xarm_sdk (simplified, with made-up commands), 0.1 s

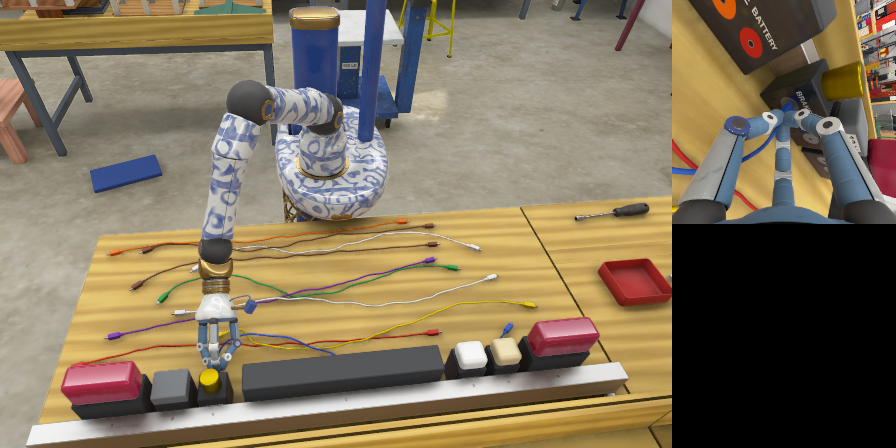R 648 -287 59, 85 -2 -53, 25 -87 43, 1, tips 0 -8 146, 5 4 144, -11 4 147. Base. Camera 1131 -116 962, -69 10 -72, 13 99 2
arm.set_servo_cartesian([647.8, -286.8, 58.7, 141.1, -46.6, 46.7])
arm.set_gripper_position(7)
arm.move_thumb(0.0, -8.1, 146.1)
arm.move_index(4.9, 3.5, 143.9)
arm.move_middle(-10.7, 4.4, 147.5)
base.move(0.0, 0.0, 0.0)

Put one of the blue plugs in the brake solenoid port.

arm.set_servo_cartesian([657.4, -284.3, 57.5, 140.9, -46.9, 47.3])
arm.set_gripper_position(167)
arm.move_thumb(0.0, 16.9, 129.7)
arm.move_index(-19.6, -11.3, 123.0)
arm.move_middle(23.1, -13.1, 120.2)
base.move(-0.1, 0.0, 0.0)
